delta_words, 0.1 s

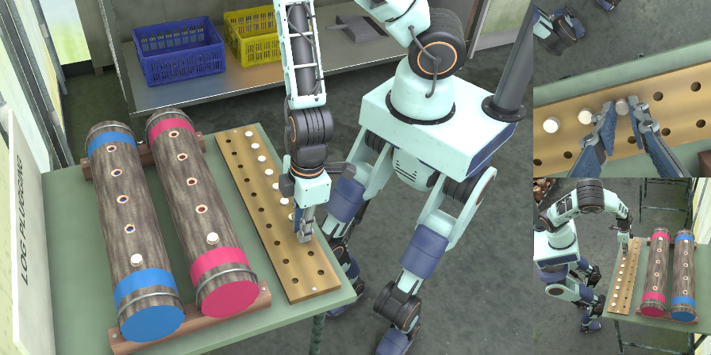R 73 847 687, -1 100 0, 34 0 -94, 18. Base. Camera 887, 0 71 70, 100 0 0

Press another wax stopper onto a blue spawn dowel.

R tipaway 0 close 18 B500500500
